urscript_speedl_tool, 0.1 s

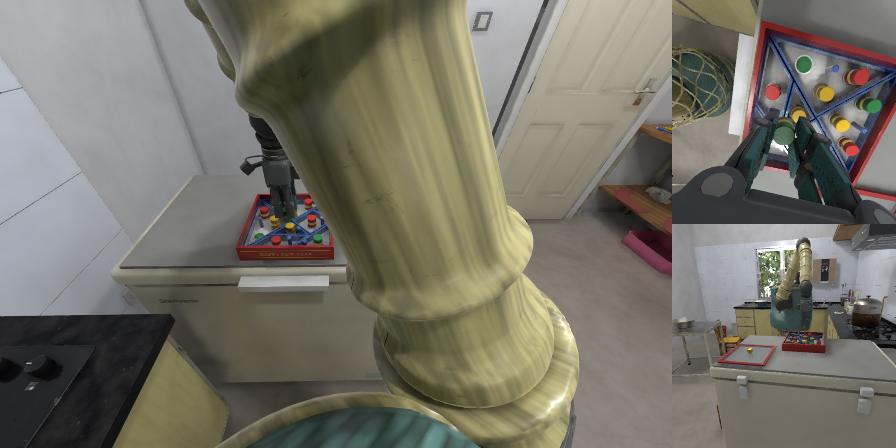R -131 395 538, 1 100 0, 4 0 100, 23. Base. Head -43 40. Camera 1387, 0 64 77, 100 0 0

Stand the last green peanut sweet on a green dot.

speedl(in_tool([0.217, 0.026, 0.041, 0.01, 0.00, -0.08]), a=5)
rq_move(206)
set_base([0.000, 0.000, 0.00])
set_head([0.00, 0.00])
